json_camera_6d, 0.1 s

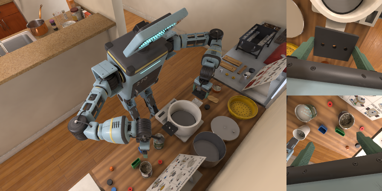R 16 276 926, 7 61 79, -6 79 -61, 105. L 408 -19 1211, 7 62 79, -68 -55 49, 92. Base. Camera 1209, -7 -61 -79
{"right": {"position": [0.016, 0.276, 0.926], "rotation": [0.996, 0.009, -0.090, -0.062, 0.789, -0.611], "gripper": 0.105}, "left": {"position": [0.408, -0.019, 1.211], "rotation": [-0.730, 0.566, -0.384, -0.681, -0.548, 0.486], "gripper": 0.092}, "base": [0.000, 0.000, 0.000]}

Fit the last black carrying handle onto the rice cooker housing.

{"right": {"position": [0.017, 0.276, 0.926], "rotation": [0.996, 0.010, -0.089, -0.062, 0.789, -0.611], "gripper": 0.105}, "left": {"position": [0.411, 0.002, 1.240], "rotation": [-0.730, 0.561, -0.391, -0.681, -0.548, 0.485], "gripper": 0.082}, "base": [0.000, 0.000, 0.000]}
